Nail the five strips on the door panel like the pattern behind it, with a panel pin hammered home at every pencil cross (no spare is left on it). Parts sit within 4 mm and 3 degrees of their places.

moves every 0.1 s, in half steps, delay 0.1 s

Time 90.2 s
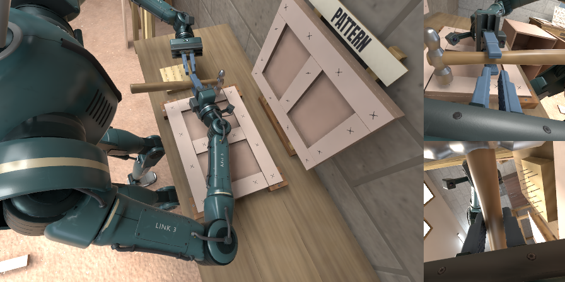C564 R494618369457497590497600502023e512615245 L493631379517516403402500483013e417591447

R513652534462512523500
R507546511491504509500
R483348465538488471500
R492458487509496493500
R516648532464512523500
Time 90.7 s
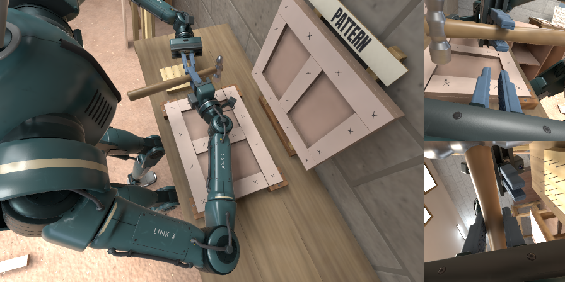C564 R495627371459502591493600495023e512615245 L492631378517516403402500483013e417591447

R505546511491504509500e497510508
R483350465538488471500e509470465
R494460487507496491500e508482489
R516650532462512525500e495524538
R507544511493504509500e495516507
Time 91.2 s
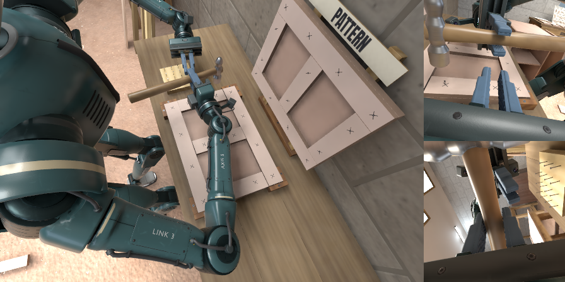C564 R496636373461505592488599489024e511618248 L493632379517516403402500483013e417591447

R483350465538488473500
R492452487509496491500
R515652536460514525500
R513596534469512518500
R496418499502502486500
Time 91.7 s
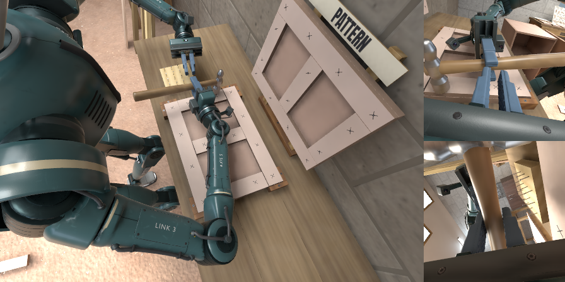C564 R496635374463507593488599488023e512617249 L493632379517516403402499483013e417591447

R490394486508498485500
R495456495
hold
R500498500
R499488494506498497500
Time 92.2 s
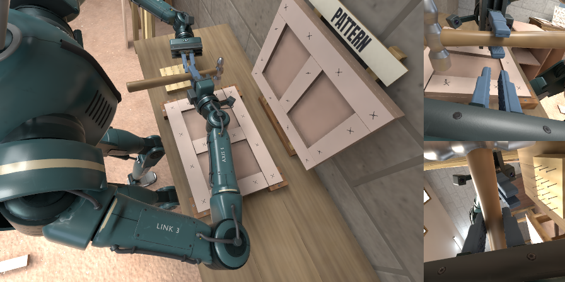C564 R495621373462506592494599491023e516610247 L493631379517516403402500483013e417591447

R497446465526496487500
R496432445535496483500
R508568485493508507500
R519694537453516530500
R502546512491502507500
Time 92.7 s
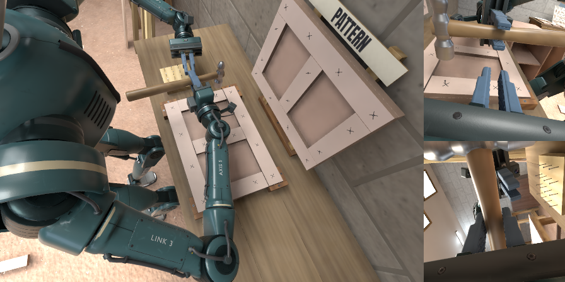C564 R497633370465506594489599489023e511617244 L493631378517516403402500483013e417591447

R485354464540488473500
R496462487507498493500
R513646534461512521500
R504542513491502509500
R485348464540488475500e499480464
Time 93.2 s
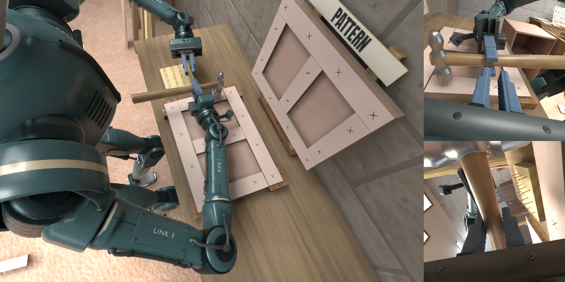C564 R496625368463501593493600496024e510618244 L493632379517516403402499483013e417591447

R494460485509498493500e506482487
R511648534461512521500e505510539
R504542513491502507500e497512510
R487350464540488473500e497486463
R494460485509498493500e504488486
